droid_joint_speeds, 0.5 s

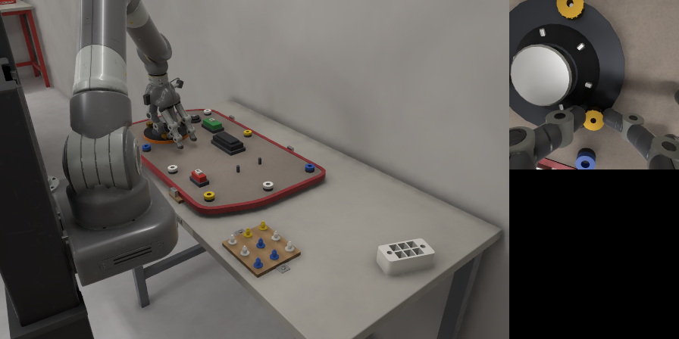R joints -68 39 -9 90 -6 53 109, 356 554 927, 3 8 -100, 39 -92 -6, 17, tips 0 -22 175, 30 96 175, 0 19 178, -30 95 176. Torso joints 762. Base. Camera -52 -757 1516, 43 76 -48, 86 -50 -2

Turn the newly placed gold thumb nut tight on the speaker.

[0.24, -0.01, 0.34, 0.00, -0.32, -0.01, -1.27, 0.83, 0.000, -0.021, 0.005, 0.000, 0.003, 0.000, 0.000, 0.031, 0.005, 0.000, 0.001, -0.002, 0.000, 0.000, 0.000, 0.000]
